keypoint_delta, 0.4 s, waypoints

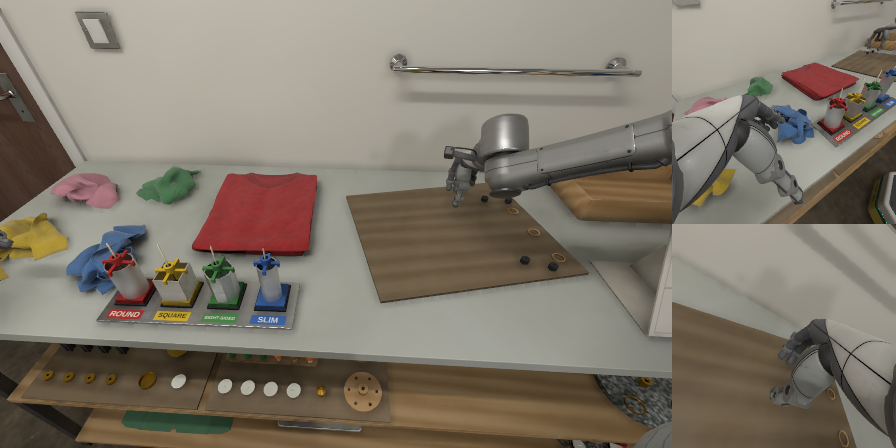R 298 446 650, -6 100 4, 19 -3 98, 47, tips 13 19 134, 25 83 136, 6 82 135, -11 44 72. L -623 390 354, 48 87 -14, -30 0 -96, 104, tips 9 10 133, 25 -112 135, 7 -113 135, -11 -113 131. Base. Head -15 40. Camera 537, 0 64 77, 100 0 0

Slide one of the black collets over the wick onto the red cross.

R626528576495501510516500495t500500500i500500500m500500500r500500500 L500500500 B500500500
